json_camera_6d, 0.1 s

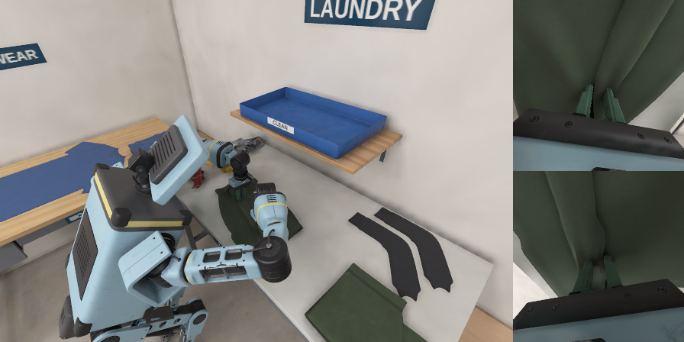R 34 252 1073, -1 83 56, 89 -25 39, 21. L -76 129 1251, -1 83 55, -80 32 -50, 22. Base. Camera 860, -6 -80 -59
{"right": {"position": [0.034, 0.252, 1.073], "rotation": [-0.462, -0.498, 0.734, 0.887, -0.253, 0.387], "gripper": 0.021}, "left": {"position": [-0.076, 0.129, 1.251], "rotation": [0.599, 0.448, -0.664, -0.801, 0.322, -0.505], "gripper": 0.022}, "base": [0.000, 0.000, 0.000]}

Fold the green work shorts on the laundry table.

{"right": {"position": [0.033, 0.253, 1.074], "rotation": [-0.462, -0.497, 0.734, 0.887, -0.251, 0.388], "gripper": 0.014}, "left": {"position": [-0.077, 0.130, 1.252], "rotation": [0.599, 0.448, -0.664, -0.801, 0.321, -0.506], "gripper": 0.014}, "base": [0.000, 0.000, 0.000]}
